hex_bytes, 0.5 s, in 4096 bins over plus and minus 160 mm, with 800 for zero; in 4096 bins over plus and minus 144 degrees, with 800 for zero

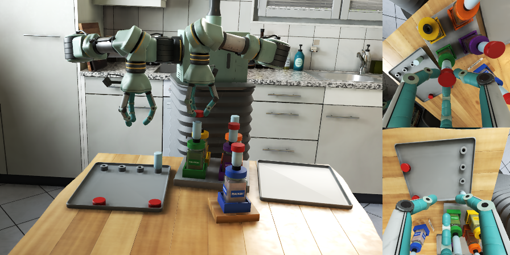R -160 315 1138, 0 100 0, 58 0 82, 43, tips 0 -29 147, 25 15 147, -25 15 146. L 31 287 1160, 0 100 0, 100 0 -9, 30, tips 0 24 146, 19 -11 145, -19 -11 145. Base. Camera 525, 1 28 96, 100 -4 0

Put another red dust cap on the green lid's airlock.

800800800800800800B3E8008008008008008008008008007EF7EF96C800800800E6C8007B27D17A98357BD8548337BB800800800
